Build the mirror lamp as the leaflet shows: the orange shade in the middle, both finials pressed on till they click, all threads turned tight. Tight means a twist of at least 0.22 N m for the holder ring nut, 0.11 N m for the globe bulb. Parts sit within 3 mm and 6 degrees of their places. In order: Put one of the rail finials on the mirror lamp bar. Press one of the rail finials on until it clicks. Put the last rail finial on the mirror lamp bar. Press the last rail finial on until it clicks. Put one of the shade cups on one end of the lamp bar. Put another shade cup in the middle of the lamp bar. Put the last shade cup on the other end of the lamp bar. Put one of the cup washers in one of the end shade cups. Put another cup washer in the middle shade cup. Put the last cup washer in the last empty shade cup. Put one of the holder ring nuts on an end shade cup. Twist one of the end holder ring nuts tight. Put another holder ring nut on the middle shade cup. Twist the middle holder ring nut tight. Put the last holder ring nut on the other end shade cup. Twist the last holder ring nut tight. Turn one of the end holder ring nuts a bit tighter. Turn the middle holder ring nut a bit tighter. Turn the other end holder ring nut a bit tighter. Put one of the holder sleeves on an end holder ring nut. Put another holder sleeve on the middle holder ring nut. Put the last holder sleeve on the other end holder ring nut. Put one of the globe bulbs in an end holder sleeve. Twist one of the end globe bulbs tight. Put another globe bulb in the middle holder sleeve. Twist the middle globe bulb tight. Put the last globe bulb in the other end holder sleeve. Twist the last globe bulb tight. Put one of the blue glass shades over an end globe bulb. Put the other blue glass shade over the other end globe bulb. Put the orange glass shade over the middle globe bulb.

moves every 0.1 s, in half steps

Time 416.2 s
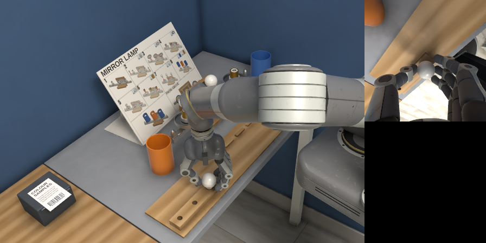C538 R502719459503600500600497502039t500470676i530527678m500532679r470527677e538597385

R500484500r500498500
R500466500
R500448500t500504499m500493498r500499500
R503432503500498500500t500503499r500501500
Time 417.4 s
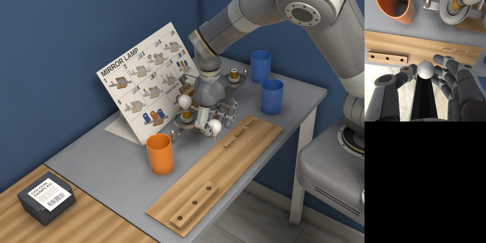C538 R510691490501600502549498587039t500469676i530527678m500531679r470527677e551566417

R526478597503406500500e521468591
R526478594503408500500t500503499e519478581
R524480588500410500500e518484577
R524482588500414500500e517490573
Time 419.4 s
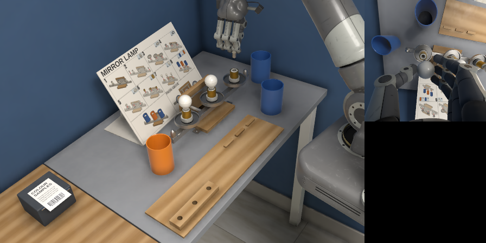C538 R534676581499600497450497413039t500469676i530527678m500531679r470527677e564574493

R501556510501472501500e490520521
R499548501501484499500e487516512
R500534500e494510508
R500520500e497504503
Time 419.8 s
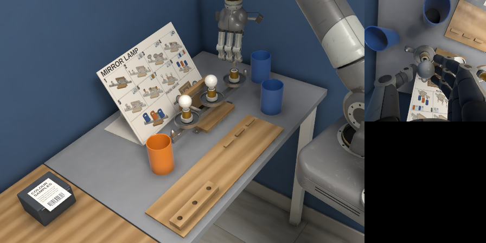C538 R534685581499600497460497408039t500469676i530527678m500531679r470527677e562578496

R501508499e499500501
R501502499501500501500
hold
hold
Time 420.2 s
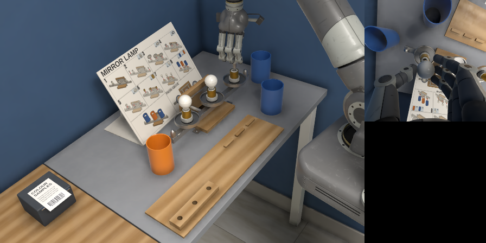C538 R534686581499600498460497408039t500469676i530527678m500531679r470527677e563578496

hold
R497508500499500499500
R497516500
R500522500499500501500
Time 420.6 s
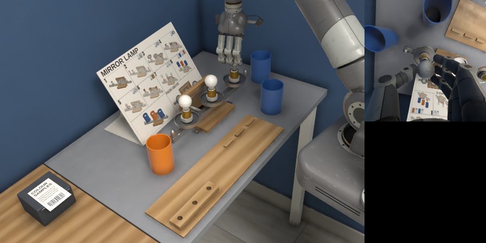C538 R533689581499600497460497408039t500469676i530527678m500531679r470527677e562579497

R500520500499500501500
R500514500
R499512499
hold
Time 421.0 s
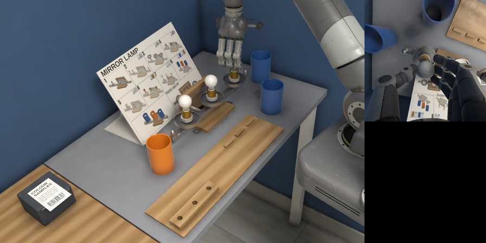C538 R533692582499600497460497408039t500468676i530527678m500530678r470527677e562580499

hold
R500502497500510500500t500506499i500499500r500499500
R501502499497528500500t500510497i500497499m500492498r500497499
R501502499497562500500
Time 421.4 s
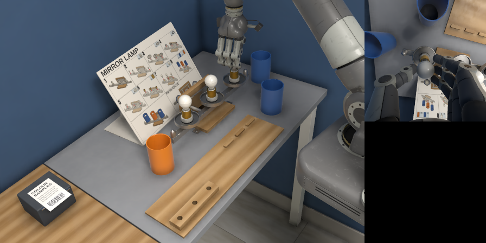C538 R533692582498600496446496416038t500469676i530526677m500530678r470526677e561581499

R500504497500592500500m500491498e472504482
R499502496500606500500r500499500
R499502496500608500500
R499502496500608500500
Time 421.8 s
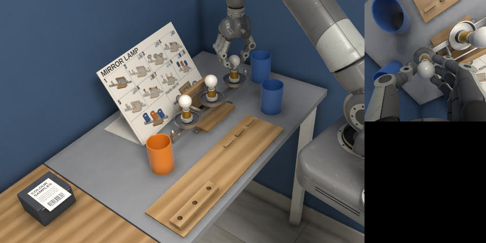C538 R534692581496600499402496481038t500469675i530525677m500531678r470524677e556581495

R497502497500608500500e459510478
R497502497500608500500
R497502497500606500500
R499502499500606500500e457522478
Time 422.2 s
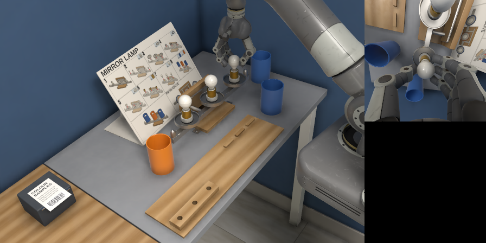C538 R534692581496600502420496559038t500470675i530525677m500531678r470524677e548584490

R497502500500608500500
R497502500500608500500
R497502500500608500500e452536482
R497502500500606500500
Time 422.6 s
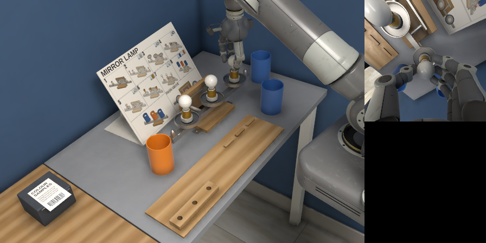C538 R533692581499600504490496599038t500470675i530525677m500531678r470524677e537590485

R499502501500606500500
R499502501500608500500e458550491
R499502501500606500500
R500502503500606500500
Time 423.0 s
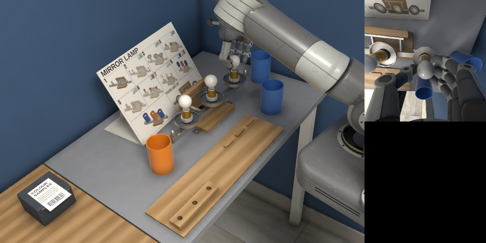C538 R533692581502600504567496574038t500470675i530525677m500531678r470524677e528600482

R500502503500606500500e467556501
R501502501500606500500
R501502501500606500500
R501502501499608501500e481556509
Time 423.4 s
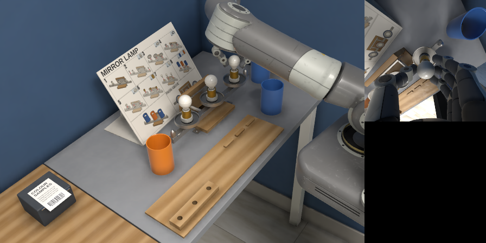C538 R533692581504600501600496501038t500470675i530525677m500531678r470524677e522611482

R503502500499608501500
R503502500500606500500
R503502500500598500500
R503502500499562501500e496534510
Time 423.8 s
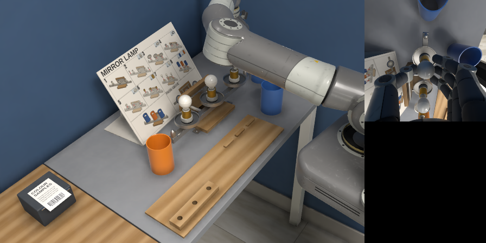C538 R533692581504600498574496432038t500470675i530525677m500531678r470524677e519622484

hold
R503502497500502500500
hold
R500500500500500500500
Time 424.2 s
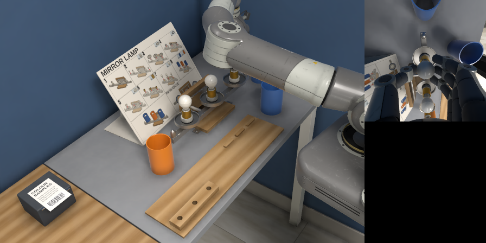C538 R533692581503600498571496429038t500469675i530525677m500531678r470524677e519624485

hold
hold
hold
R501500499500496500500t500507499m500491498
R503502497500492500500t500503499m500496499
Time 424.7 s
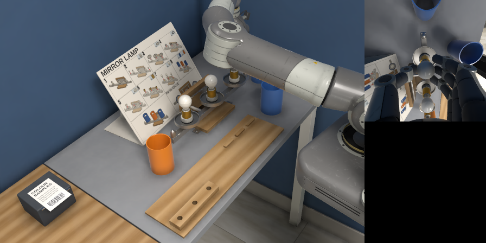C538 R533692582503600498571496430038t500469676i530525677m500531678r470524677e519624485

R503500497500482500500t500499500i500501500m500501500
R501500499500466500500t500498500i500502500m500502500r500502500
R501500499500434500500t500498500i500504500m500504500r500504500
R501498499500406500500t500497500i500505500m500505500r500505500
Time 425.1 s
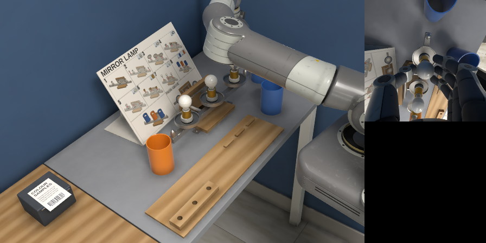C538 R533692581504600499589496454043t500467676i530527677m500533678r470526677e520620484

R501496499500396500500t500495500i500507501r500508501e511454492
R501498499500396500500t500495500i500506501m500502500r500507501
R500500500500396500500t500497500i500505501r500506501
R500498500500394500500t500499500m500499500
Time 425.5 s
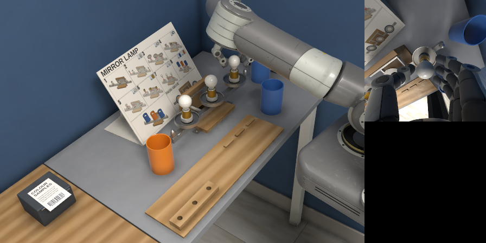C538 R533692581504600501594496533051t500462676i530534678m500536678r470534678e524608483

R500498500500394500500e526452498
R500498500500394500500i500501500
R501500499500396500500
R503498500500396500500e534456506
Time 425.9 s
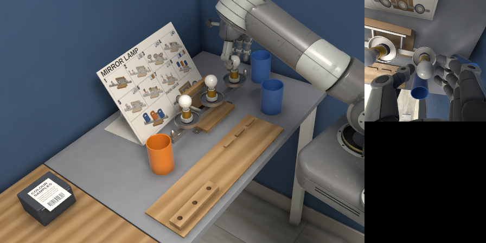C538 R533692581501600504540496592051t500462676i530535678m500536678r470535678e531597483

R500498500500394500500
R500500500500394500500
R500500500500396500500
R500500500500396500500e541470516
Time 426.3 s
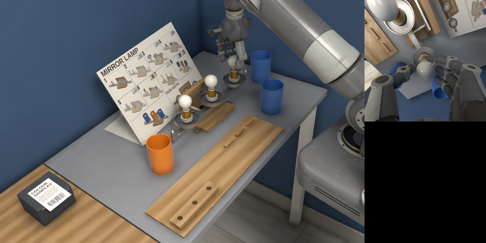C538 R533692581499600504469496595050t500462676i530535678m500536678r470535678e540588487

R500498500500396500500
R500500500500396500500e539480521
R501500501500394500500
R501500501499394501500
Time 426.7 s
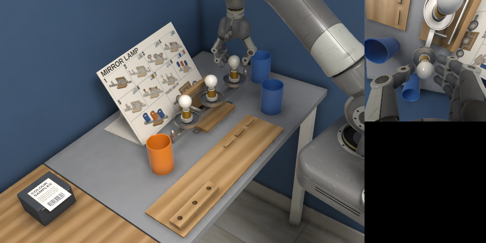C538 R533692581496600501406496533050t500462676i530535678m500536678r470535678e549583491

R501498501499396501500e534490521
R500498500500396500500
R499500499500394500500
R500500500500394500500
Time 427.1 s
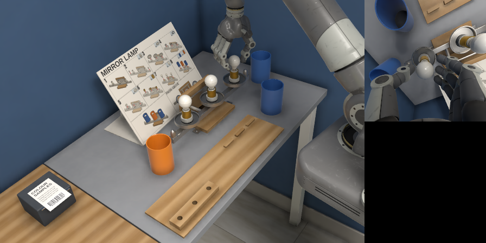C538 R533692581497600498412496453050t500462676i530535678m500536678r470535678e557581496

R501500501500396500500
R500500500500404500500e518500513
R497500500500442500500
R497500500500480500500
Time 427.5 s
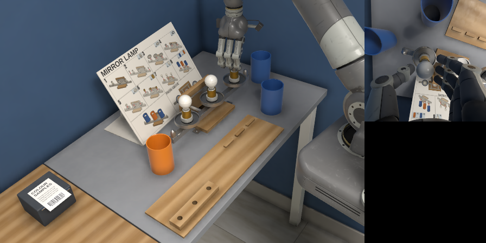C538 R534692581499600496457496410050t500462676i530535678m500536678r470535678e561581498

hold
hold
R501500499500504500500t500504500i500496500m500495500r500496500
R500500500500506500500t500511500i500489500m500489500r500489500
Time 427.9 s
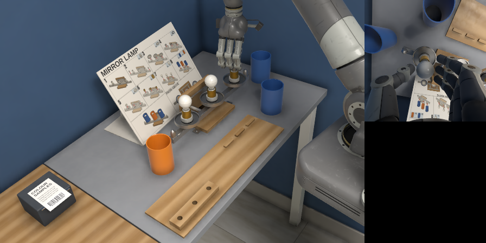C538 R533692581499600496460496409049t500462676i530535678m500535678r470535678e561581499

R500500500500506500500t500503499i500499500m500498499r500499500
R500500500500510500500t500502500i500498500m500497499r500498500
R500500500500520500500t500502500
R501500499500536500500t500506499i500496499m500495499r500496499
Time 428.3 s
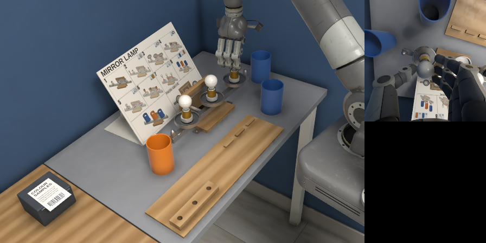C538 R533692581499600496451496413041t500466676i530530678m500531678r470530678e561581498

R500500497500566500500t500509498i500495499m500493499r500495499
R500500497500592500500t500511497i500494499m500493499r500494499
R500500497500602500500m500493499e469506482
R499500499500604500500m500492499
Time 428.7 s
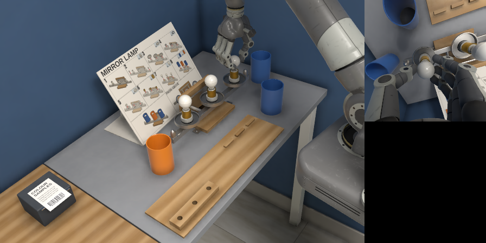C538 R534692581497600498409496459038t500469676i530524677m500531678r470524677e556581495

R499500499500606500500m500491498
R499500499500606500500e464510479
R499500499500604500500
R497500500500604500500i500499500r500499500
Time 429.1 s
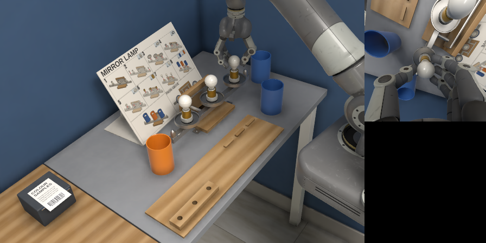C538 R534692581496600501408496539038t500469676i530524677m500531678r470524677e549584491

R497500500500604500500e457520478
R497500500501604499500
R499500501501604499500
R499500501500604500500e457536484
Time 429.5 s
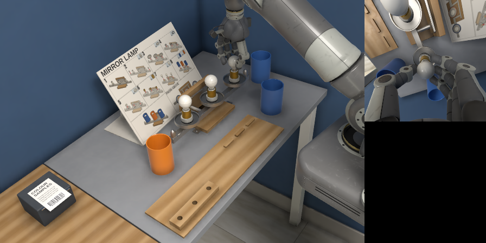C538 R533692581498600504464496593038t500469676i530523677m500530678r470523677e539588486

R499500501500606500500
R499500501500606500500
R501500501500604500500e461546491
R501500501500604500500
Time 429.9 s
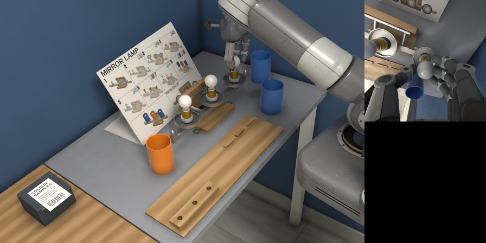C538 R533692581501600504535496594038t500469676i530523677m500531678r470523677e530598483

R501500501500604500500
R501500501500604500500e470554501
R501500501500604500500
R503500500500604500500
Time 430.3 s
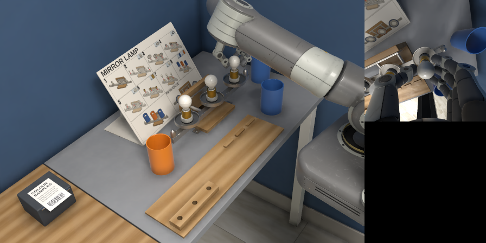C538 R533692581504600502595496530038t500469675i530523677m500531678r470523677e523609482

R503500500500606500500e483552508
R503500500500606500500
R503500500499604501500
R504500499499596501500e491550514
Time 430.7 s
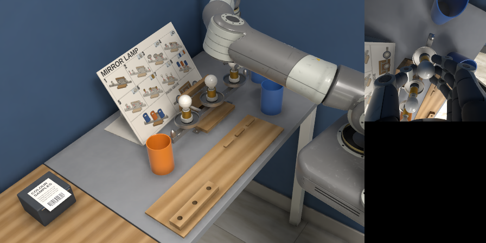C538 R533693581504600499587496451038t500469676i530523677m500531678r470523677e520620484

R504500499500560500500
R503500497500520500500
hold
Rt500510498m500490498
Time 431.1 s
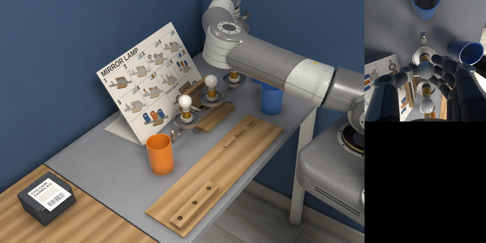C538 R533693582503600498571496429038t500469676i530523677m500530678r470523677e519625485

R500500500500500500500
hold
R501500499
hold
R500500500
hold
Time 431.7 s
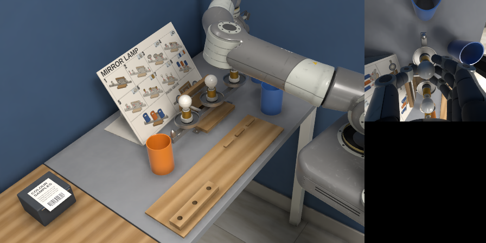C538 R533693582503600498571496429038t500470676i530523677m500531679r470523677e519625485

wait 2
Rt500508498
R503500497500498500500t500504499m500495499
R503500497500492500500t500499500m500501500
R503500497500480500500t500499500i500502500m500502500r500502500
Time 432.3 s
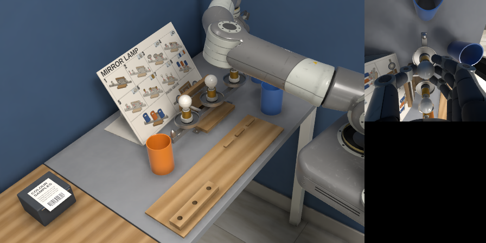C538 R533693582503600498574496433040t500468676i530523677m500532679r470523677e519624485

R503500497500464500500t500498500i500504500m500503500r500504500
R501500499500436500500t500497500i500505500m500504500r500505500
R499500499500408500500t500494500i500509501m500505500r500509501e509460492
R499500499500396500500t500494500i500509501m500502500r500509501
